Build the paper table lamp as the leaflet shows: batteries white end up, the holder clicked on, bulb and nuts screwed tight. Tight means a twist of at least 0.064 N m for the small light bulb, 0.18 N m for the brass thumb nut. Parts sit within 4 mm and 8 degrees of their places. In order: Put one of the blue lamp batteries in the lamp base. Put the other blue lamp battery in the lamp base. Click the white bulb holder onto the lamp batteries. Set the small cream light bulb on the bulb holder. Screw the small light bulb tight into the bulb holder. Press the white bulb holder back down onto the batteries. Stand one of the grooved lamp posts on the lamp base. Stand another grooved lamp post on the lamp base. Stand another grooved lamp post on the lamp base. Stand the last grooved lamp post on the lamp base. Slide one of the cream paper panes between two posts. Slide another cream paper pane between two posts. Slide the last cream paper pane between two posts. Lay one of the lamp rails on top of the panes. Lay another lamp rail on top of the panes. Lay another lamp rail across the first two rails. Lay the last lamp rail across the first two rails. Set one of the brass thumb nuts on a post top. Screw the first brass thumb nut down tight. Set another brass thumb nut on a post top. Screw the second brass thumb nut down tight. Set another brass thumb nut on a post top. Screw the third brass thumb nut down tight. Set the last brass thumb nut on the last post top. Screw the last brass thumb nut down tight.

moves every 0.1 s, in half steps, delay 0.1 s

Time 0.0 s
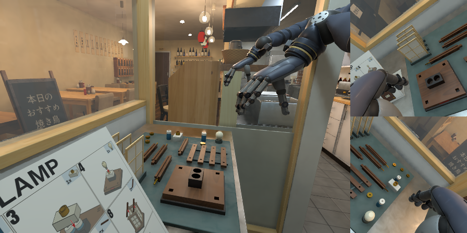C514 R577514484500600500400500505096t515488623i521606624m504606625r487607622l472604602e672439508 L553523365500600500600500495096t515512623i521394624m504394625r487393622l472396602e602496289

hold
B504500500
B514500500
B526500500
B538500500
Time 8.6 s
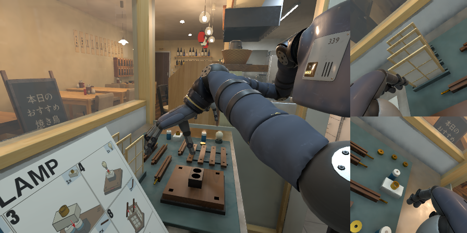C514 R537560480500600500408500539087t515495624i523595626m506599625r490540567l479539560e637524491 L495551365500600500599500486096t515512623i521394624m504394625r487393622l472396602e542526287

R500526500t500513500i500488500m500488500 L517430440500536500500
R500508500t500513500i500488500m500488500 L517428440500538500500
Rt500512500i500495500m500488500 L518428442501538497500
Rt500504500i500495500m500495500 L516428443501536497500
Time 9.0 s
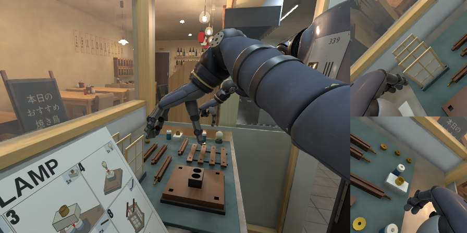C514 R537566480500600500408500539056t515510624i524580625m506584625r490540567l479539560e638526489 L498536352499600499592500460096t515512623i521394624m504394625r487393622l472396602e546517271

R500500500t500503500i500497500m500495500 L515430441500536500500
Rt500499500i500499500m500499500 L517430440500536500500
Rt500507499i500497499m500495499r500501498l500501499 L517428440499536498500
Rt500502500i500499500m500499500r500501499l500501500 L515428441499536498500
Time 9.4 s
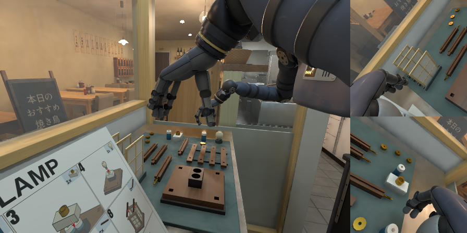C514 R537566480500600500408500539045t515516624i524576625m506576625r490540567l479539560e638526489 L502520339499600500577500436096t515512623i521394624m504394625r487393622l472396602e552507258

Rt500506500i500497500m500497500 L515430441502538499500
Rt500499500i500501500m500501500 L516432443502536499500
Ri500501500 L515440450499530498500
L511454460499524498500
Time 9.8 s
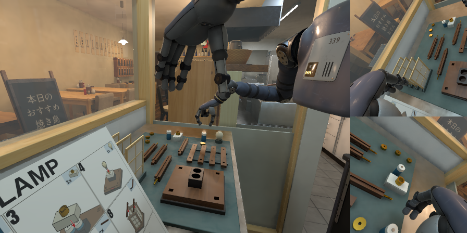C514 R537566480500600500408500539038t515521624i524574625m506574625r490541566l478539559e638526489 L506504326499600500556501417096t515512623i521394624m504394625r487393622l472396602e558498250

L504476479499514498500
L499492494
L500500500
hold
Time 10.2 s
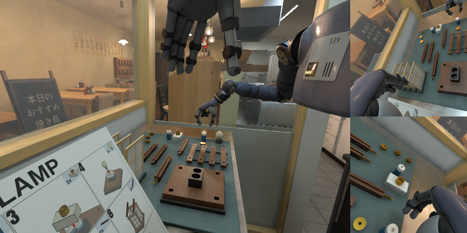C514 R537566480500600500408500539042t515519624i524575625m506575625r490541566l478540559e638526489 L507498320500600500545500411096t515512623i521394624m504394625r487393622l472396602e558495249

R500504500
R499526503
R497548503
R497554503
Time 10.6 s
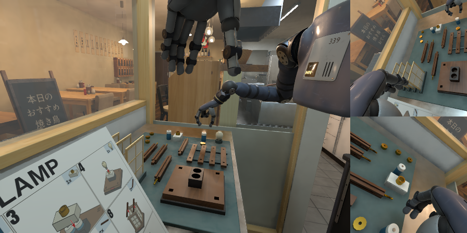C514 R537569480500600500408500539042t515519624i524575625m506575625r490541566l478540559e638527489 L507498320500600500546500411096t515512623i521394624m504394625r487393622l472396602e558495249

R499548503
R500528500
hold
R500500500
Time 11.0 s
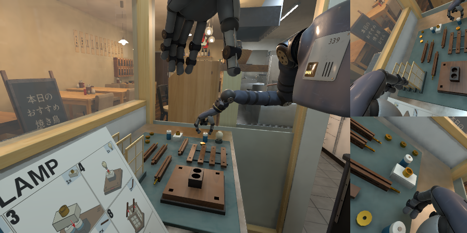C514 R537578481500600500408500539042t515518624i524575625m506575625r490541566l478540559e639530486 L507498320500600500546500411096t515512623i521394624m504394625r487393622l472396602e558495249

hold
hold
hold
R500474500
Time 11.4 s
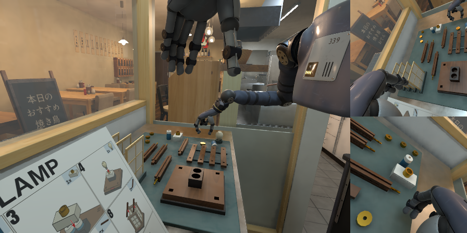C514 R537578481500600500408500539042t515518624i524575625m506575625r490541566l478540559e639530486 L507498320500600500546500411096t515512623i521394624m504394625r487393622l472396602e558495249

R500452496
R506454475508492499500
R514470452517486495500e490490513
R517494435523482492500e484502507
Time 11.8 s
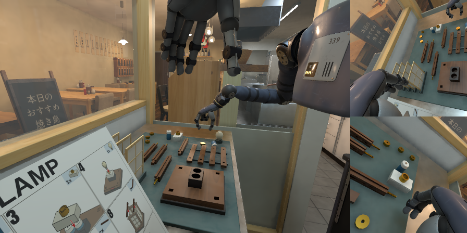C514 R537571478500600502407499536042t515518624i524575625m506575625r490541566l478540559e638528488 L507498320500600500546500411096t515512623i521394624m504394625r487393622l472396602e558495249

R517512431525480493500e481516497
R518520428524480494500e482524488
R519518430524480494500
R518516437522482495500
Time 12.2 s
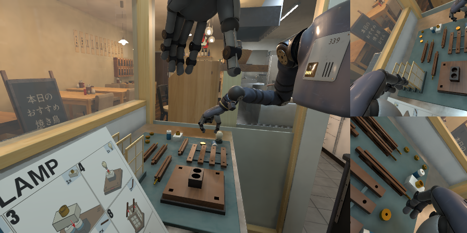C514 R541572464504598521403499523042t515518624i524575625m506575625r490541566l478540559e635531487 L507498320500600500546500411096t515512623i521394624m504394625r487393622l472396602e558496249

R515514450517486495500
R507508473509492496500
R502504490
hold
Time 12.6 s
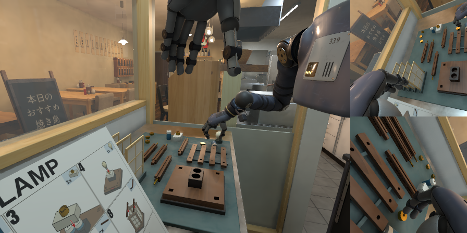C514 R544574454504594534401500512042t515518624i524575625m506575625r490541566l478540559e631537483 L507498320500600500546500411096t515512623i521394624m504394625r487393622l472396602e558495249

hold
R474494516495508502500
R445490533491516504500
R422488546487524506500
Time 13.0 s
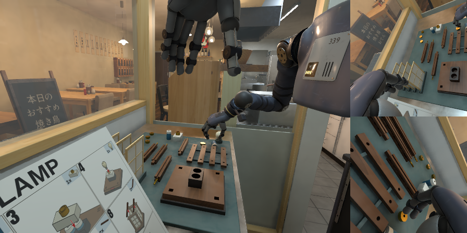C514 R542574455504594532401499514042t515518624i524575625m506575625r490541566l478540559e630538482 L508498320500600500546500411096t515512623i521394624m504394625r487393622l472396602e558495249

R409488551485530507500
R406486555484532507500e423524488
R406484555484530509500
R406484555484530509500
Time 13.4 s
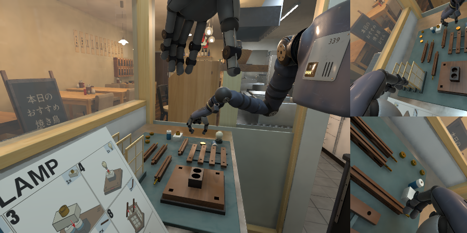C514 R523572466506598521406498535042t515518624i524575625m506575625r490541566l478540559e615543480 L507498320500600500546500411096t515512623i521394624m504394625r487393622l472396602e558496249

R406484555484532509500
R406484555484530509500
R409486551486530508500
R426488544488526508500
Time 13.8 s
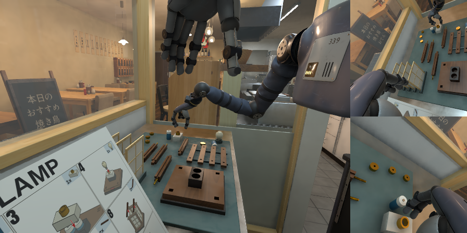C514 R502568478503600507417499556042t515518624i524575625m506575625r490541566l478540559e596546476 L507498320500600500546500411096t515512623i521394624m504394625r487393622l472396602e558496249

R445492533492518506500
R471496517497510503500
hold
hold
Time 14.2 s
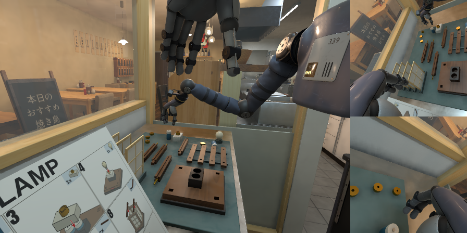C514 R489567484500600500426500568042t515518624i524575625m506575625r490541566l478540559e584544473 L507498320500600500546500411096t515512623i521394624m504394625r487393622l472396602e558496249

hold
R500526500
R500552500
R500558500
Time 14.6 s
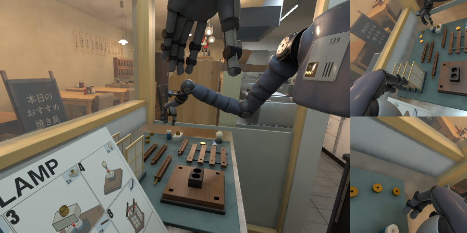C514 R489569485500600500427500568042t515518624i524575625m506575625r490541566l478540559e585545472 L507498320500600500546500411096t515512623i521394624m504394625r487393622l472396602e558496249

R500550500
R502528499
R502508499
hold
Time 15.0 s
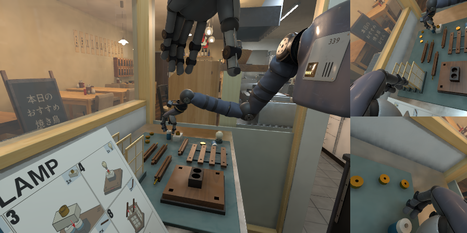C514 R489579484500600500427500568042t515518624i524575625m506575625r490541566l478540559e587547470 L507498320500600500546500411096t515512623i521394624m504394625r487393622l472396602e558496249

hold
Rt500505500i500496500m500496500
hold
R500500500i500495500m500496500
Rt500503500i500496500m500496500
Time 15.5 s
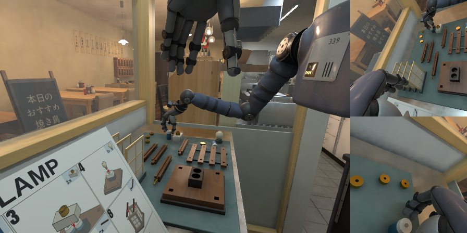C514 R489579484500600500427500568034t515523624i524571625m506572625r490541566l478540559e587547470 L507498320500600500546500411096t515512623i521394624m504394625r487393622l472396602e558496249

Rt500503500i500496500m500496500
Rt500503500i500496500m500496500
Rt500503500i500496500m500496500
Rt500503500i500496500m500496500
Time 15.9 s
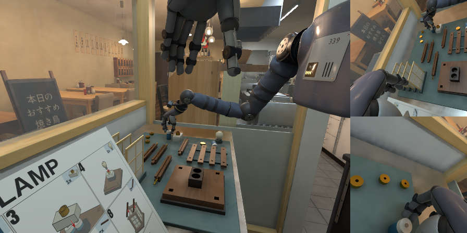C514 R489579484500600500427500568026t515526624i524566625m506567625r490541566l478540559e587547470 L507498320500600500546500411096t515512623i521394624m504394625r487393622l472396602e558496249

Rt500504500i500495500m500496500
Ri500495500m500496500
Rt500499500i500501500m500496500
Rt500504499i499498499m500499499
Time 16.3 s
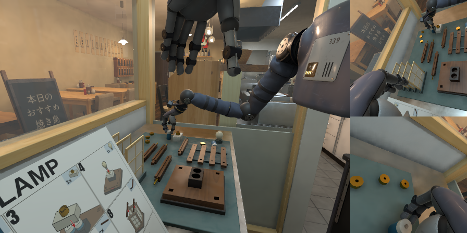C514 R489579484500600500427500568020t515528624i524563626m506563625r490541566l478540559e587547470 L507498320500600500546500411096t515512623i521394624m504394625r487393622l472396602e558496249

Rt501513497i499494498m500496498r500500498l501500498
Rt501517496i499492498m500495498r500500497
R500494500t501515496m500494498l501500497
R500482500i498491497m500493497r500500497
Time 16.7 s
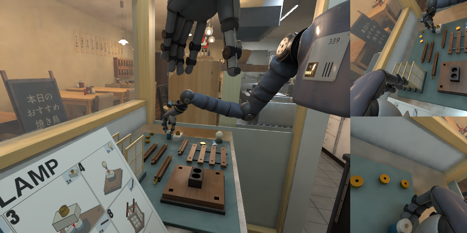C514 R489579484500600500427500568018t515530624i524563625m506563625r490541564l479540558e587547470 L507498320500600500546500411096t515512623i521394624m504394625r487393622l472396602e558496249

R500468500r500500497l500500498
R500462500r500500497l500500498
R500470500t501515495m500493497r500500497l500500498e494490511
R500484500t502517495i499490497m500492497l500501498
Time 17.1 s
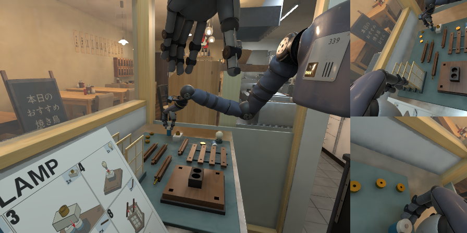C514 R489573484500600500427500568018t515530624i524562625m506562625r490540560l479540555e586546471 L507498320500600500546500411096t515512623i521394624m504394625r487393622l472396602e558496249

Rt502520494i498489497m499491497r500501497l500501498
Rt502520493m499490496l500501498
Ri498489496l500501498
R504498485500494500500i498488496r499501499
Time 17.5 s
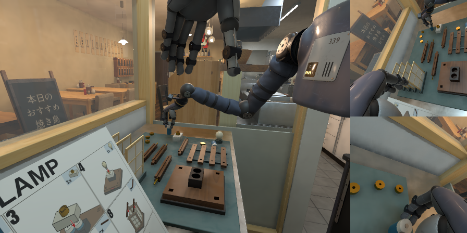C514 R489571484500600500427500568017t515530624i523562626m506562625r490541557l478541552e586545472 L507498320500600500546500411096t515512623i521394624m504394625r487393622l472396602e558495249

R510494458500484500500
R515490430500476500500
R518488409499470498500r500501499
R521488399499464498500
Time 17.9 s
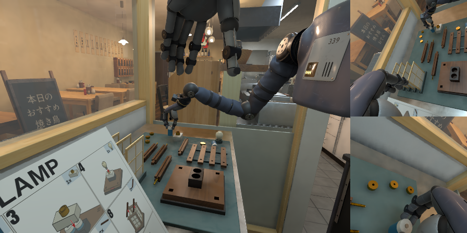C514 R492570473500600500418500557017t515530624i524562625m505562625r490542557l478541551e588546472 L507498320500600500546500411096t515512623i521394624m504394625r487393622l472396602e558495249

R522486398498464501500
R522486398497464499500
R522486398499464498500
R520486397500464500500
